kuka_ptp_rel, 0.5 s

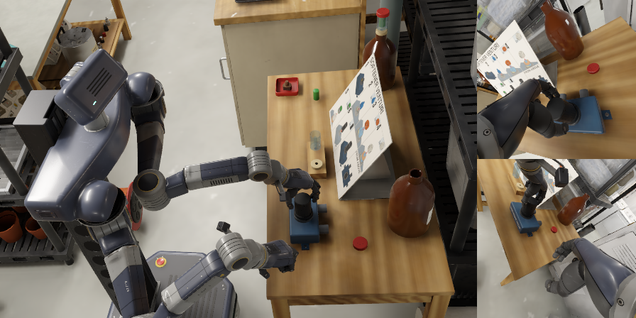R joints 58 67 -61 99 75 -84 -10, 504 -224 182, 0 -1 -100, 75 66 0, 49, tips 15 14 124, 24 79 125, 6 79 125, -10 40 66, -22 39 60. L joints -71 82 87 84 -93 -56 20, 554 45 121, 0 0 -100, -88 -48 0, 58, tips 15 -10 125, 24 -83 125, 6 -83 126, -10 -41 65, -22 -39 59. Torso joints 499. Base. Camera 666 -978 1462, -18 65 -74, 98 13 -13

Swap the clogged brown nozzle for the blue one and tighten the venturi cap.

R: PTP_REL {A1 -0.01, A2 -0.01, A3 -0.02, A4 0.05, A5 -0.03, A6 0.01, A7 0.04}
R: GRIP(49.2)
L: PTP_REL {A1 14.93, A2 -0.95, A3 -9.04, A4 -32.02, A5 -15.74, A6 -36.06, A7 65.03}
L: GRIP(45.3)
L: SET_thumb({thumb_x -0.2, thumb_y -6.3, thumb_z 0.0})
L: SET_index({index_x -0.5, index_y 7.5, index_z 0.0})
L: SET_middle({middle_x 0.0, middle_y 8.8, middle_z 0.0})
